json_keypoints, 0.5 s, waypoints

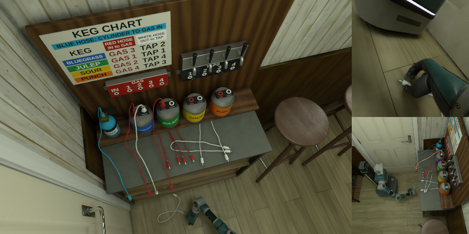R 434 -95 34, -9 -8 -99, -67 74 0, 24, tips 15 28 124, 24 67 126, 6 66 125, -10 40 66, -21 39 60. Base. Camera 400 55 2057, 41 -9 -91, -22 -98 0
{"arm": {"points": [445.0, -85.9, 153.7, 448.9, -111.2, 34.4, 419.6, -78.7, 34.6], "thumb": [14.8, 28.0, 124.4], "index": [23.6, 67.3, 125.5], "middle": [6.4, 66.3, 125.0], "ring": [-9.8, 40.0, 66.5], "little": [-20.9, 39.4, 59.5]}, "base": [0.0, 0.0, 0.000]}

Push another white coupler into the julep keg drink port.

{"arm": {"points": [447.5, -86.8, 132.8, 452.8, -112.2, 13.5, 421.1, -80.3, 13.7], "thumb": [14.9, 27.2, 124.4], "index": [23.5, 66.6, 125.4], "middle": [6.4, 66.4, 125.1], "ring": [-10.7, 40.1, 66.2], "little": [-21.4, 39.7, 59.6]}, "base": [0.2, 0.0, 0.000]}
